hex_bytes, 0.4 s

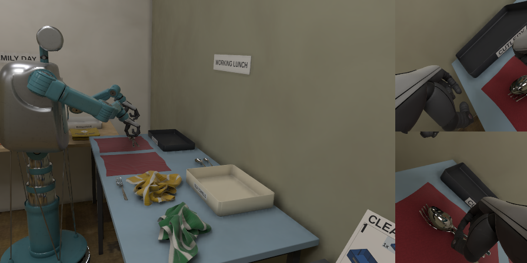R -374 522 1847, 0 100 0, 93 0 38, 0, tips 18 36 106, 19 51 107, 7 44 64. L -420 448 2004, 0 100 0, -92 0 -38, 11, tips 17 -28 106, 18 -66 108, 7 -44 74. Base. Camera 551, 1 24 97, 100 -5 0

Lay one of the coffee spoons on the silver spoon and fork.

7FF7FD81B800800800FEE800800800800800800800800800800800800800800800E11800800800800800800800800800800800800
